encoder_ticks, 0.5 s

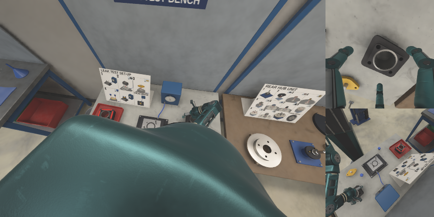R joints 11 21 69 35 -110 63, 464 -14 91, 1 0 -100, 38 -93 1, 138, tips 0 -77 153, 67 39 153, -67 39 153. Torso joints 811. Base. Camera 82 32 903, 36 23 -90, 53 -85 0
2172,2285,2834,2445,798,2766,138,0,-77,153,67,39,153,-67,39,153,811,0,0,2048

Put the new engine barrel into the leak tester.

2169,2295,2806,2442,810,2758,138,0,-77,153,67,38,153,-67,38,153,811,0,0,2048
